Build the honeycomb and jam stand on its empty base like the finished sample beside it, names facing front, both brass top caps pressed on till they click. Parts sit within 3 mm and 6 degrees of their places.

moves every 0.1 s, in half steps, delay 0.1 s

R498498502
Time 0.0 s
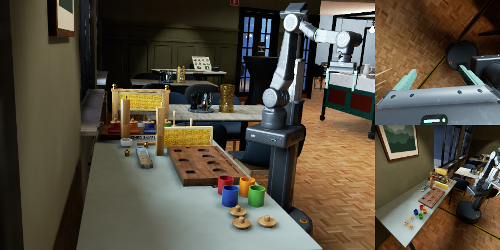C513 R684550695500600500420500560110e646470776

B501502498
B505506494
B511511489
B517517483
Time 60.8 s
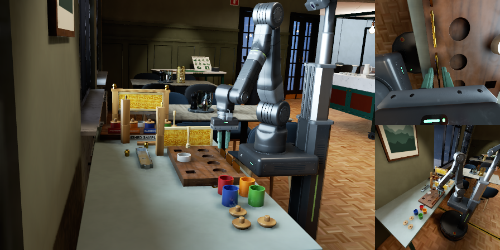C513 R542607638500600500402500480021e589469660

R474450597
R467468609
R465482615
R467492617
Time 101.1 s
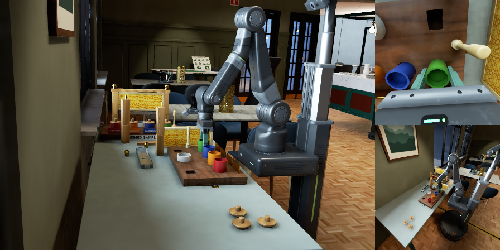C513 R523618654501600500481500598052e564476655

R500506500
hold
hold
R500498500
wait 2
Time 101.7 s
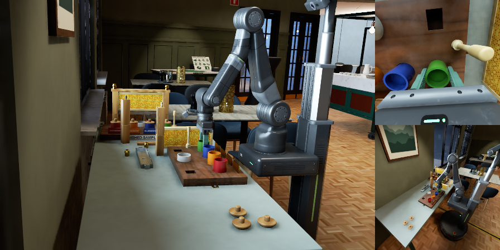C513 R523618654500600500481500598052e563477655

hold
R502500500500500500513
hold
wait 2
R502496500
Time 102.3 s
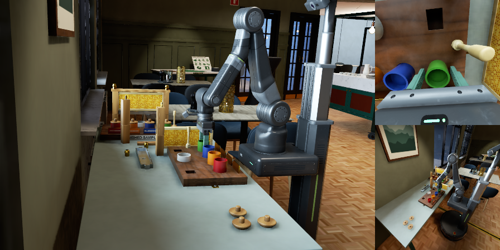C513 R523618654500600500481500598065e563477655

R502474500
R502450502
R502428508
R501418520500500500471
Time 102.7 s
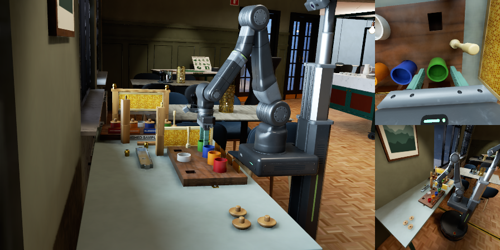C513 R523611655500600500481500598065e569474657

R504432554
R506456590
R507478614
R509492626
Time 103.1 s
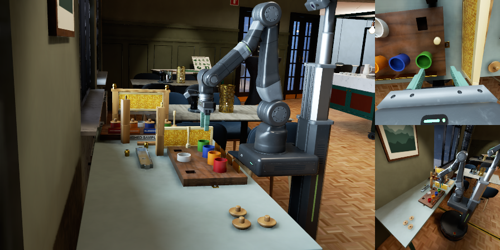C513 R524597672500600499481501598056e584469668

R509496628
R509496628
R509498628
R509500628
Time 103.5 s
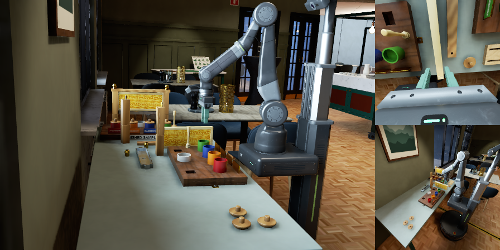C513 R525596701500600499481501598036e582470675

R509510626
R507524620
R506554594
R503578560
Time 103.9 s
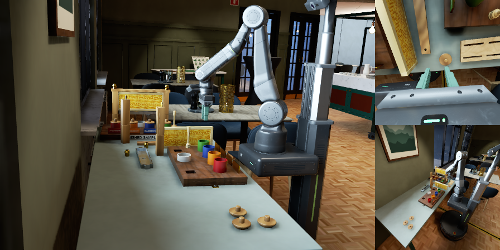C513 R526600724500600499481501598036e575472683

R503576528
R502556508
R502530500
hold
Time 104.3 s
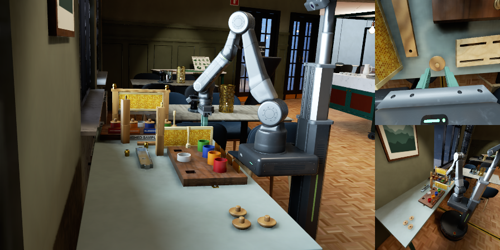C513 R526615730501600500481500598036e561478693

hold
hold
hold
R500520498
R502540498
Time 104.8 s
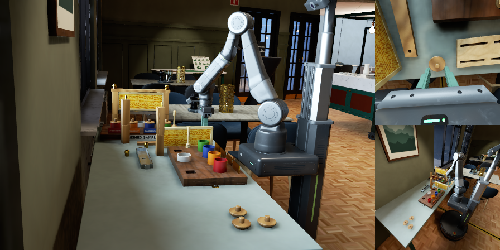C513 R526615730500600500481500598036e559479694

R500544498
R500536498500500502472
R502520498
R502506498
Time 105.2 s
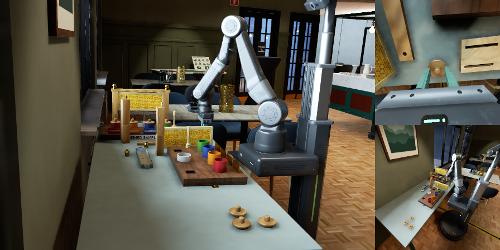C513 R526624729500600500481500598036e554483697

R502500498
hold
hold
R502494498
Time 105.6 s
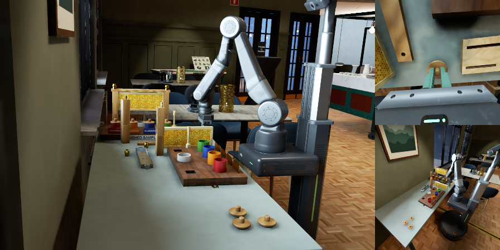C513 R526625729500600500481500598014e553483697

R500474498
R500446498
R502414494
R503392484
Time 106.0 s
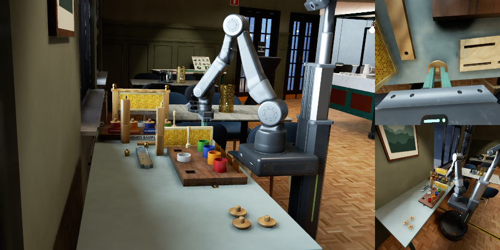C513 R526616729500600500481500598014e562478692

R504392458
R505404430
R506428404
R507454388
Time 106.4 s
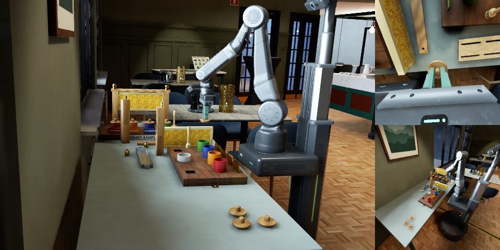C513 R527594718500600500481499598014e583470678

R507476378
R507492374
R507500372
R507504372
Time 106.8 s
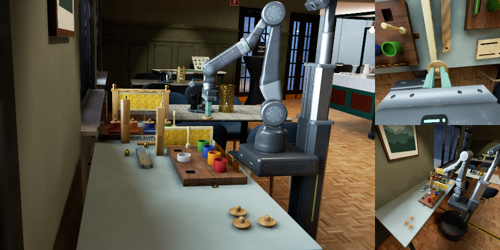C513 R529589691500600501481499598014e596468671

R507504372
R507504374
R507504374
R507504372
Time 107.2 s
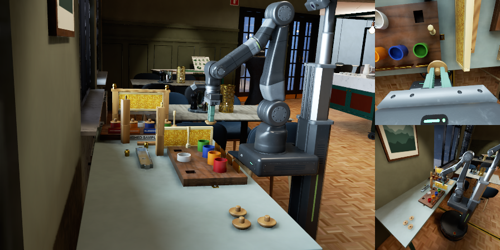C513 R531590664500600501481499598014e598468670

R507502372
R507502372
R505504372
R505504372
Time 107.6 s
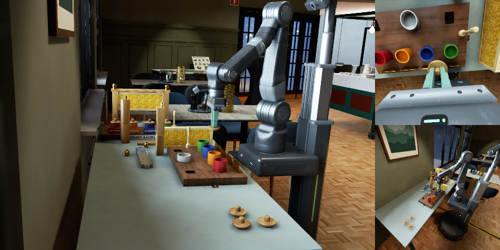C513 R533590636500600501481499598014e593469664

R507504372
R507504372
R507506374
R507512378
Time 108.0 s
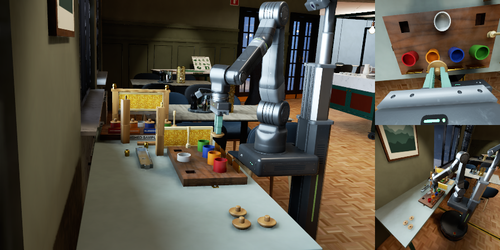C513 R535590608500600500481499598014e587471651

R504532400
R503552426
R502556460
R501548488
